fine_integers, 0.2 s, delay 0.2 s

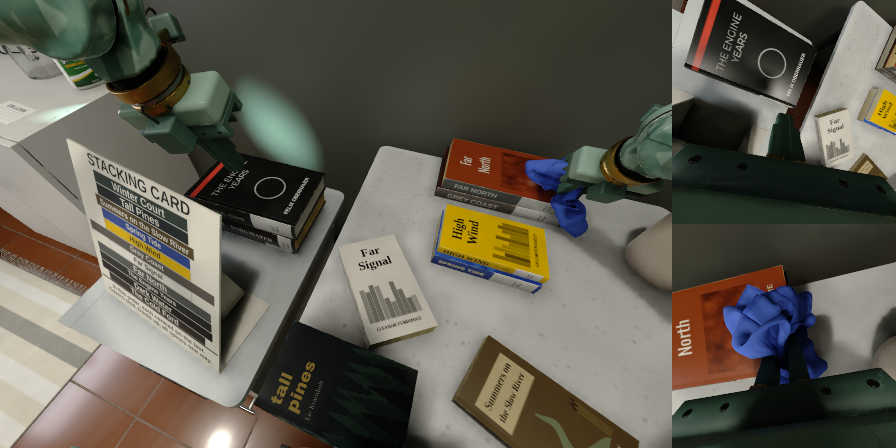R 662 -374 822, 50 -10 -86, -20 -98 0, 11. L 505 200 946, 29 -20 -93, -4 -98 20, 0. Base. Head 9 52. Camera 222 12 1193, 61 9 -78, 15 -99 0
66243,-37412,82247,29661,-3070,8163,1099,50500,19983,94560,29061,-138,4430,0,0,0,0,1500,9002

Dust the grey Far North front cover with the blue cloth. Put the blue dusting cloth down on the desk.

66223,-37523,82881,29683,-3094,8066,616,50536,19955,94547,29065,-139,4422,0,12,-14,4,1495,9001
